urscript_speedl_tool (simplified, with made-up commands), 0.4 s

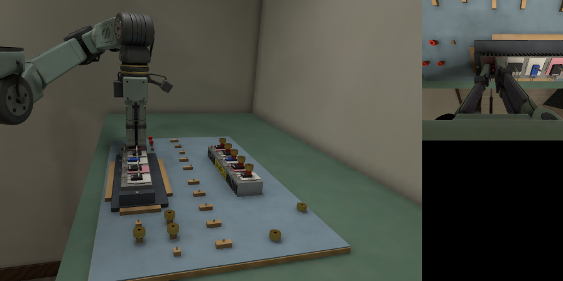R -171 213 687, -1 100 0, 26 0 -97, 9. Base. Camera 292, 1 29 96, 100 -5 0

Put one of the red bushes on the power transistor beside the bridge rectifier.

speedl(in_tool([0.000, 0.000, 0.000, 0.00, 0.00, 0.00]), a=5)
rq_move(214)
set_base([0.000, 0.000, 0.000])
